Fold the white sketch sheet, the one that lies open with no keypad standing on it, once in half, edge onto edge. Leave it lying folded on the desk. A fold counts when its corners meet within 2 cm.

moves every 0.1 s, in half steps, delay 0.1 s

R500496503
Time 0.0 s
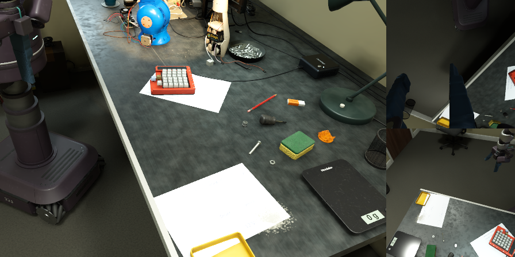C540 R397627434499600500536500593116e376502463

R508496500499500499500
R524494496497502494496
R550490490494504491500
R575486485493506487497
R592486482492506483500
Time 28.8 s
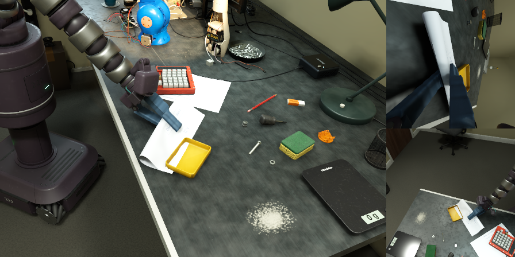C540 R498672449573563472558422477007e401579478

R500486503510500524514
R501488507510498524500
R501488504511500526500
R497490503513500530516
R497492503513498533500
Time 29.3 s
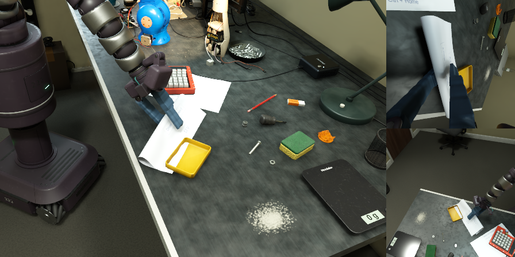C540 R498669449557579478574439471028e415566486

R499492501514498531519
R497494503513500530500
R496492501510500527505
R494480500508500520500
R490472501507498513497
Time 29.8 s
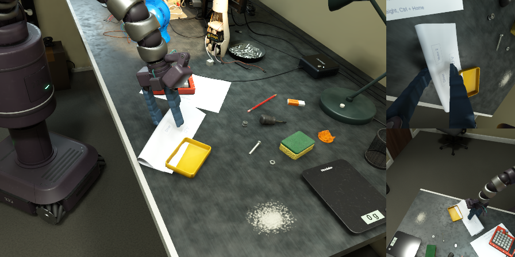C540 R498668450531594487588467466059e427569487

R483462506507498513500
R473464518507498518482
R464474532506498517500
R454488545506498514484
R459492541506498511500
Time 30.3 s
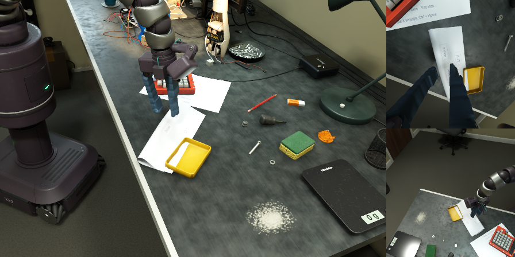C540 R491660455516599494592483466036e428565488

R470496529504498510500
R487494515
R496496507
hold
hold
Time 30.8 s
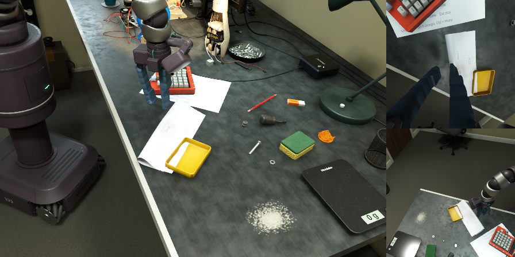C540 R485660461510599496593489466030e428563490

R507500507500500497504
R520504517497500494513
R535508527494502489500
R546514536494504483508
R546518539494502483500
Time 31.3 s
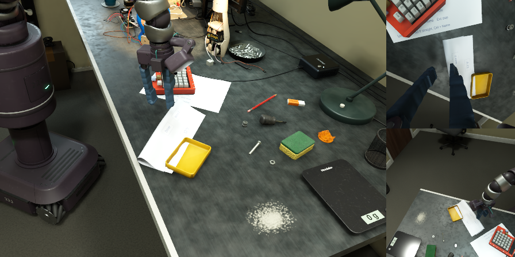C540 R491662465516599494592483466046e429564495

R545516537493502484500
R532520527496502487500
R518524516497502491500
R510524507
R501522504499500499503
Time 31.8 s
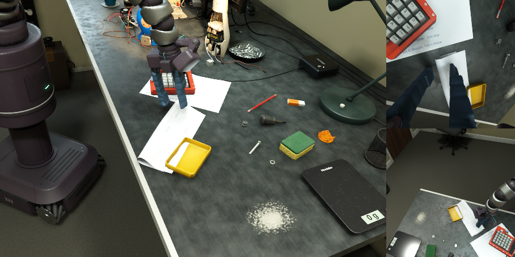C540 R501668472526596490589472465051e432566501

R499516499
R497512500
R497506500501500499497
R499502501500500497491
R499498501497500494500
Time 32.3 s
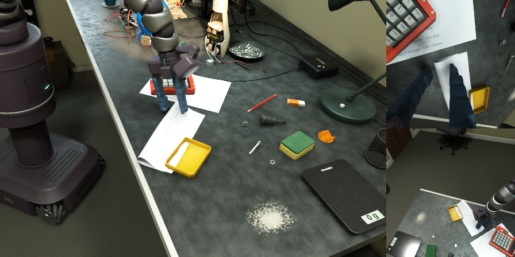C540 R501672472527596490589471465054e432568500

R497498503497500494493
R500494500496500493500
R499496499497500491494
R497498500497500491500
R500496500496500490500
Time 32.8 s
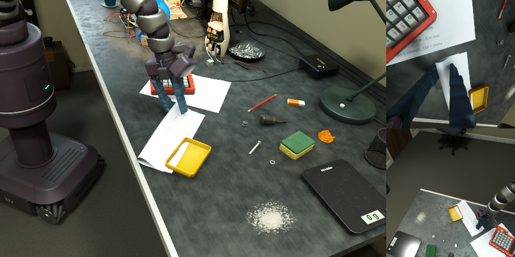C540 R501673472533594487587465466032e429566502

hold
hold
hold
R499496501500500500495
hold
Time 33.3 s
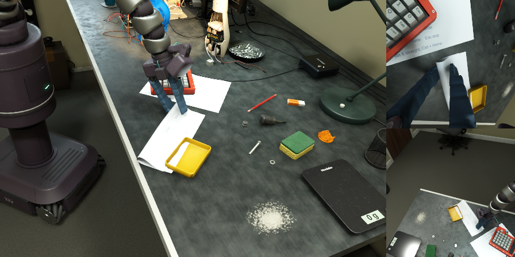C540 R501673472536592486586461466032e428566503

hold
hold
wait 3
R497498500499500499500
R497498500497500494496
R499498501497500491500
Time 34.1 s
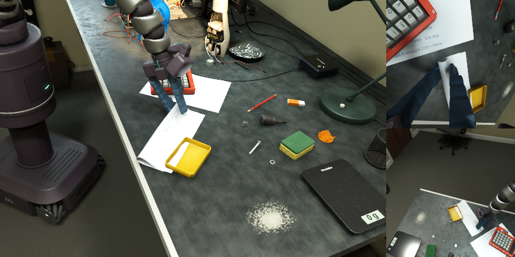C540 R501673472537592486586461466027e428565503

R500496500494500489494
R497498500494500489500
R500494500496500490497
R500494500496500493500
R499496501497502494500
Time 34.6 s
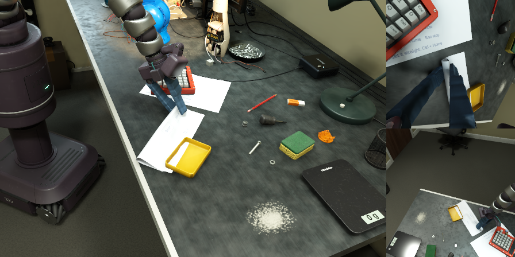C540 R501673472545588483582452468016e425564504

hold
hold
hold
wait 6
R499498499
hold
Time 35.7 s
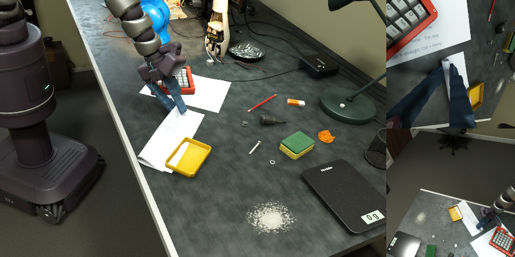C540 R501673472547586481580449468016e425564505

hold
hold
R500498500497500491495
R500498500493500482484
R497498500490500479500
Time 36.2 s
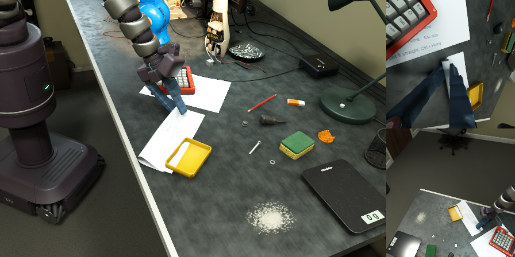C540 R501673472551584480578445469012e424565505

R493498501489500477500
R494498500490500479500
R497496500493500482500
hold
R499496501
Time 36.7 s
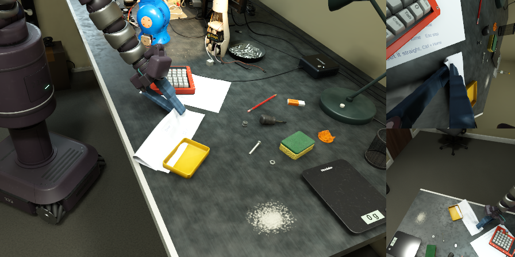C540 R500674472566571475566430474002e416569500

hold
R500496500499500499500
hold
hold
hold
hold
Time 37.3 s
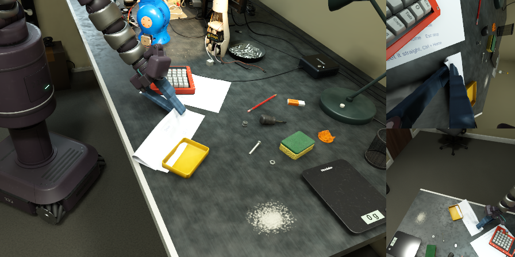C540 R501674472566571474566429474002e417569500

R500490500
R501484499
R504476499499500499500
R506470497
R506470497499502496500
R507472499
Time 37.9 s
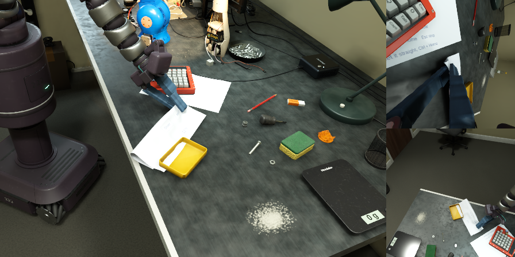C540 R502669471567570474565428475002e416565501

R507478499
R504484499499498499500
R500492500
hold
hold
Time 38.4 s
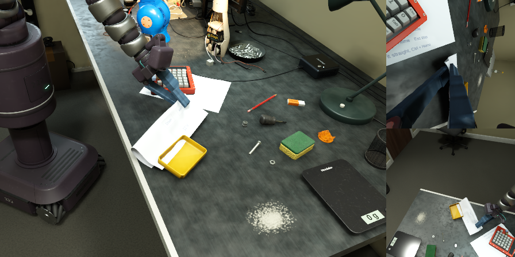C540 R503665471568568474564427475002e415564502

R499496501500498500500
R499496501500494500500
R499496501500490500500
R500498503500486500500
R499498504500484500500
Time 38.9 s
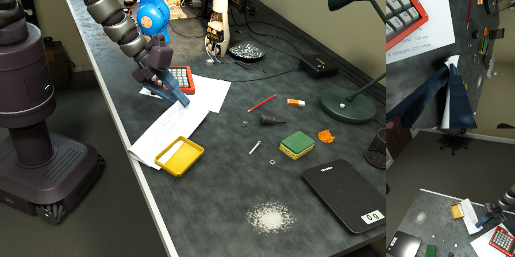C540 R504665471569568476565427478002e413564498

R497498503500484500500
R499498501501488499500
R499498501501492499500
hold
R499496501499498499500
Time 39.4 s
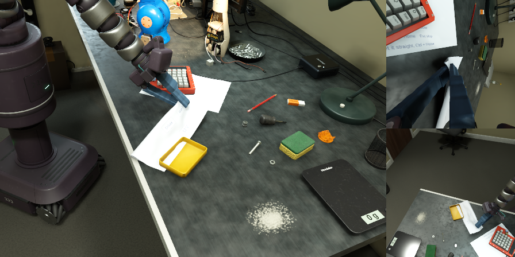C540 R504665472571568485567427486002e408567489

R499496501
hold
hold
hold
R501496501500506500500
R500496500497512500500
